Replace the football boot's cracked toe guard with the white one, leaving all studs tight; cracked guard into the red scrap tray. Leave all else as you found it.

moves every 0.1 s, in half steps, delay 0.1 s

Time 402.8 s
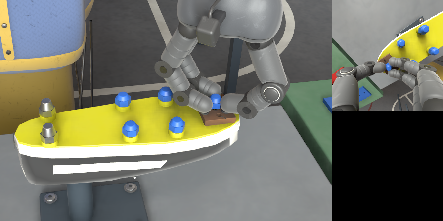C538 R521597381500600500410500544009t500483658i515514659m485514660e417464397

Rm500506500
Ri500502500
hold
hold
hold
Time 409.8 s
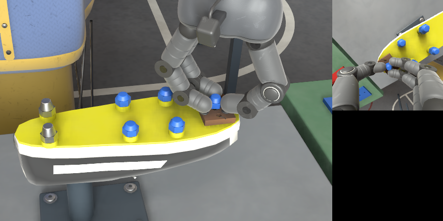C538 R521597381500600500410500543006t500484658i515513660m485512660e417464396

Ri500505500
Ri500502500m500502500
hold
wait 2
R499496502500504500500
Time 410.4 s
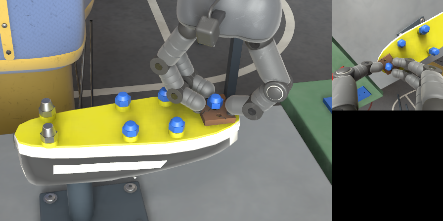C538 R521597381500600500410500543020t500478658i515521660m485520660e416464396

R500496500500508500500t500505500i500496500m500496500
Rt500506500i500495500m500495500
R500498503i500495500m500495500
Rt500504500i500495500m500495500
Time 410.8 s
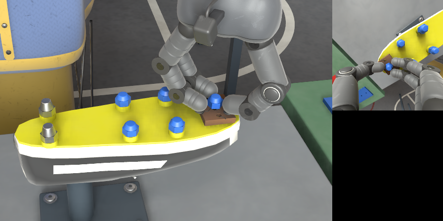C538 R521597380500600500411500546011t500483658i515516660m485516660e416464396

Ri500495500m500495500
Rt500499500i500495500m500495500
Rt500498500i500495500m500495500
Ri500500499m500494500
Rt500501499i500499499m500499499
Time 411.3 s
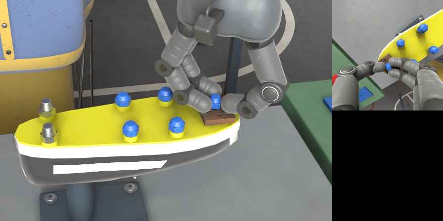C538 R520597381500600500411500546006t500483659i515511660m485511661e416464396

R502498501500498500500t500503499i500498499m500499498
R502498501500496500500t500505498i500497499m500497497
R502498501500494500500t500503499m500497499
Rt500499500i500499500m500499500
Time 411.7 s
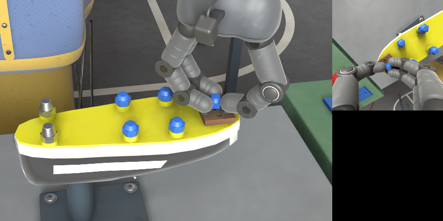C538 R521597381500600500410500544004t500485658i515511660m485511660e416464396

Rt500497500i500501500m500501500
Rt500496500i500503500m500502500
Rt500496500i500504500m500503500
Rt500495500i500505500m500504500
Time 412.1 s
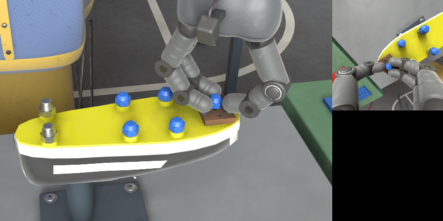C538 R521597381501600500410501543009t500482658i515513660m485513661e416464396

Ri500508500m500509500
Rt500498500m500509499
Ri500504500m500505499
Ri500501500m500501500
